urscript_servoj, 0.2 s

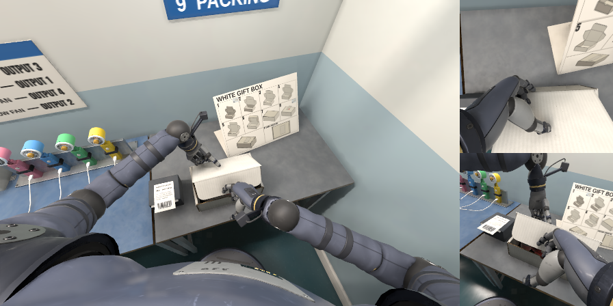R joints 19 34 -70 125 11 -52 61, 316 48 950, -14 44 -89, 89 46 9, 52, tips 15 0 124, 14 91 126, 7 43 74, -10 40 66, -22 40 59. L joints 24 33 -37 98 47 -83 93, 482 139 921, -21 -69 -69, -52 -52 68, 56, tips 16 2 125, 15 -95 126, 6 -43 74, -10 -40 66, -22 -39 60. Torso joints 850. Base. Head 9 56. Camera 119 11 1549, 55 9 -83, 16 -99 0
servoj([0.3335, 0.5944, -1.2221, 2.1787, 0.1933, -0.9013, 1.0731]) # right
rq_move(116) # right
set_thumb([0.015, 0.000, 0.124]) # right
set_index([0.014, 0.091, 0.126]) # right
set_middle([0.007, 0.043, 0.074]) # right
set_ring([-0.010, 0.040, 0.066]) # right
set_little([-0.022, 0.040, 0.059]) # right
servoj([0.4126, 0.5790, -0.6435, 1.7136, 0.8186, -1.4430, 1.6310]) # left
rq_move(106) # left
set_thumb([0.016, 0.002, 0.125]) # left
set_index([0.015, -0.095, 0.126]) # left
set_middle([0.006, -0.043, 0.074]) # left
set_ring([-0.010, -0.040, 0.066]) # left
set_little([-0.022, -0.039, 0.060]) # left
set_torso([0.850])
set_base([0.000, 0.000, 0.0000])
set_head([0.1577, 0.9782])

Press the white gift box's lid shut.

servoj([0.2932, 0.5835, -1.2063, 2.1276, 0.1427, -0.8255, 1.0901]) # right
rq_move(110) # right
set_thumb([0.015, -0.001, 0.124]) # right
set_index([0.014, 0.097, 0.124]) # right
servoj([0.3935, 0.5842, -0.6555, 1.7464, 0.7689, -1.4188, 1.6465]) # left
rq_move(154) # left
set_thumb([0.015, -0.006, 0.126]) # left
set_index([0.015, -0.087, 0.127]) # left
set_middle([0.006, -0.043, 0.072]) # left
set_ring([-0.010, -0.040, 0.063]) # left
set_little([-0.021, -0.040, 0.058]) # left
set_base([0.000, 0.000, 0.0001])
set_head([0.1555, 0.9774])
